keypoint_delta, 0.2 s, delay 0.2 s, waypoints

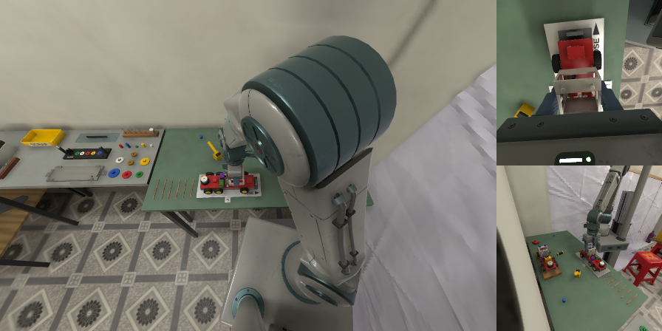R -40 590 331, 0 100 0, 3 0 -100, 57. Base. Camera 674, 1 84 54, 100 -1 0

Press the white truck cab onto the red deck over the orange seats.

R500527499500500491500500511 B500500500
